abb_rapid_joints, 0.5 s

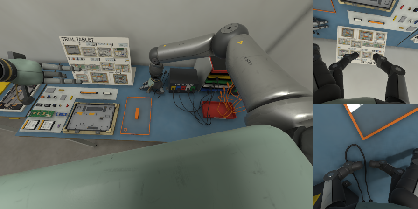R joints 88 16 -117 79 -60 2 101, 571 -86 0, 4 3 -100, 59 81 5, 13, tips 0 -16 128, 23 103 129, 0 14 130, -23 103 129. L joints 144 80 -123 137 -71 -6 46, 499 325 322, 59 -11 -80, 17 99 -1, 34, tips 0 27 145, 23 -102 129, 0 -25 147, -23 -102 129. Torso joints 791. Base. Camera 119 -10 659, 47 -9 -88, -19 -98 0
T_ROB_R: MoveAbsJ [88.1,15.9,-117.3,78.9,-59.6,2.2,100.5], vmax, fine, tool0;
T_ROB_R: g_MoveTo 12.7;
T_ROB_R: Set_thumb [0.0,-15.9,128.4];
T_ROB_R: Set_index [23.0,102.6,128.7];
T_ROB_R: Set_middle [0.0,14.5,130.0];
T_ROB_R: Set_ring [-23.0,102.5,129.1];
T_ROB_L: MoveAbsJ [144.2,79.9,-123.4,136.6,-71.4,-6.1,46.4], vmax, fine, tool0;
T_ROB_L: g_MoveTo 34.1;
T_ROB_L: Set_thumb [0.0,26.7,144.8];
T_ROB_L: Set_index [23.0,-101.9,129.3];
T_ROB_L: Set_middle [0.0,-25.1,146.6];
T_ROB_L: Set_ring [-23.0,-102.5,129.4];
Set_torso [791.2];
Set_base [0.0,0.0,0.0];

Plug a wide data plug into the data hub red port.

T_ROB_R: MoveAbsJ [88.1,15.9,-117.3,79.0,-59.5,2.2,100.5], vmax, fine, tool0;
T_ROB_R: g_MoveTo 2.8;
T_ROB_R: Set_thumb [0.0,-10.7,128.7];
T_ROB_R: Set_index [23.0,102.7,128.6];
T_ROB_R: Set_middle [0.0,9.2,130.8];
T_ROB_R: Set_ring [-23.0,103.1,129.5];
T_ROB_L: g_MoveTo 34.3;
T_ROB_L: Set_thumb [0.0,26.8,144.7];
T_ROB_L: Set_index [23.0,-102.2,129.1];
T_ROB_L: Set_middle [0.0,-25.5,146.5];
T_ROB_L: Set_ring [-23.0,-102.2,129.7];
Set_base [0.1,0.0,0.0];
